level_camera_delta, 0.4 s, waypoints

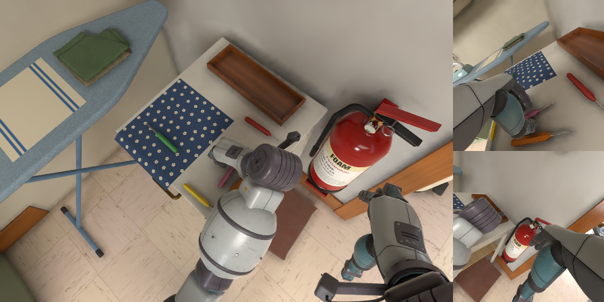R 205 530 50, 0 100 1, 41 -1 91, 119, tips 21 -14 152, 30 130 154, 6 130 154. L -28 755 263, -2 100 2, 84 3 -54, 30, tips 21 -33 153, 30 -83 154, 6 -83 154. Base. Camera 782, -6 93 37, 100 6 0

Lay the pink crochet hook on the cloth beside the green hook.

R500500499499500500500t500500500i500500500m500500500 L500508500500500499499t500500500m500500500 B500500500
